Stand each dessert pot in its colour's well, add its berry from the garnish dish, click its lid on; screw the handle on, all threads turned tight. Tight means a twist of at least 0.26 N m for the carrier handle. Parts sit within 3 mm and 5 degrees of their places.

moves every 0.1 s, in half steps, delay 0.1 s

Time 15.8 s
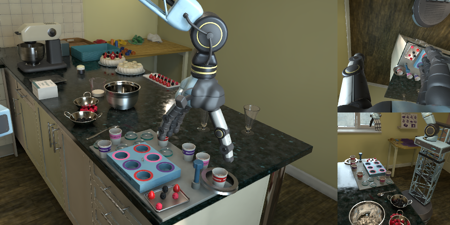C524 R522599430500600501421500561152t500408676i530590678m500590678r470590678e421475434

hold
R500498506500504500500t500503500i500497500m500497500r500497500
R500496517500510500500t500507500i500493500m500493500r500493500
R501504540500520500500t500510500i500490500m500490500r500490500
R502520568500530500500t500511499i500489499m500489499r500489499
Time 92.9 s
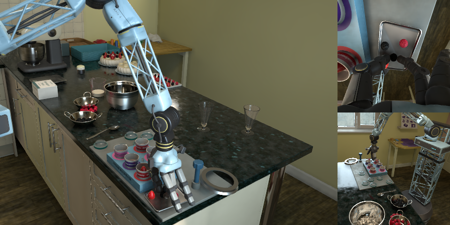C524 R504680485503600496564495423016t500479676i530619662m500518678r470619661e445511508

R475422529500504500500r500498501
R459424551500506500500
R443438567499506502500
R435454577499506502500
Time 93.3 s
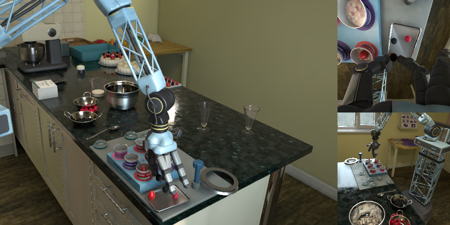C524 R497665494503600496561496421016t500479676i530618663m500518678r470617663e433499515

R431466582499506502500
R431474584499506502500
R431480584499508502500
R431490584500508500500
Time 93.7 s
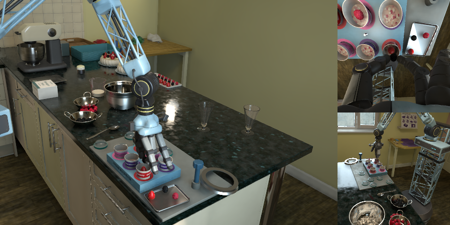C524 R483659511502600496557496418016t500479676i530618663m500518678r470617663e418493525

R433500578500506500500
R448512558501506503500
R468518538501504503500
R488516517
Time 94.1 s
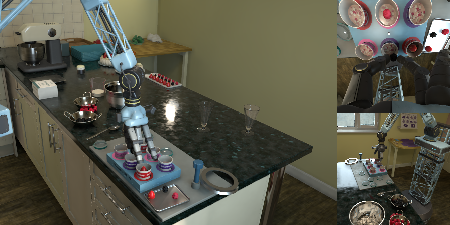C524 R472661524501600496553496415016t500479676i530618663m500518678r470617663e411492532

hold
hold
hold
R501512503
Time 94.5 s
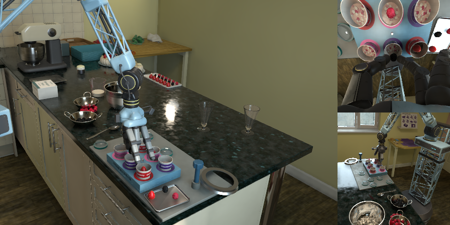C524 R471661524501600496553496415016t500479676i530618663m500518678r470617663e411493533

R502522507
R501528504
R502524501
R499518497
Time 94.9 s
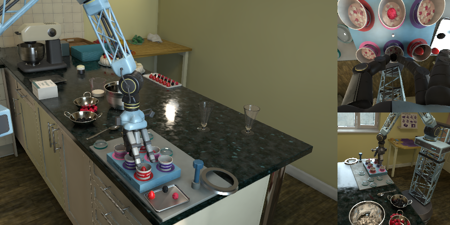C524 R471666525501600496553496415016t500479676i530618663m500518678r470617663e414496534

R500512500
hold
R500502500
hold
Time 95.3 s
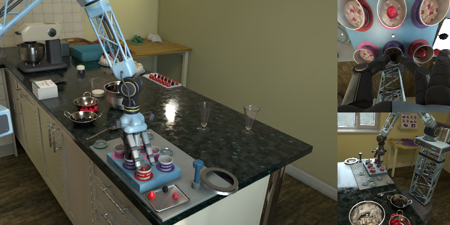C524 R472668525501600496553496415016t500479676i530618663m500518678r470617663e415497534

hold
Ri500502498
R500500500500498500500t500501500i500501499m500499500
Rt500499500i500501500m500501500
hold
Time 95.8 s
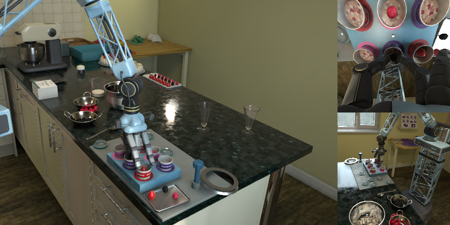C524 R472668525501600497554496416017t500479676i530616664m500519679r470617662e415497534

Rt500498500m500501500
R500498500t500498500i500501499m500501500
R500492500t500497500i500498501m500502500
R500484500t500497500i500498502m500502500
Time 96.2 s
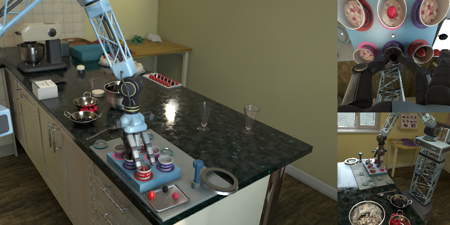C524 R472667525501600497554496416019t500478676i530617663m500520679r470617663e415497534

R500478500t500497500i500498502
R498478499t500499500i500502499r500502498
R498486499i500506495r500505497
Rt500501500i500507494r500505496
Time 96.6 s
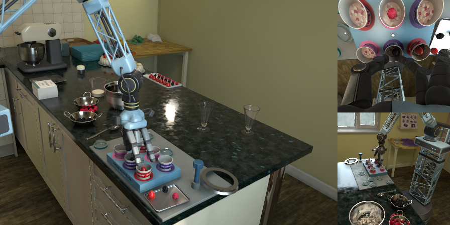C524 R471663525501600497554496416023t500475676i530618663m500522679r470619661e412494533

Ri500506495r500505497
hold
Rt500501500i500502498m500497499r500503497
R503508499t500504500m500494499r500503497
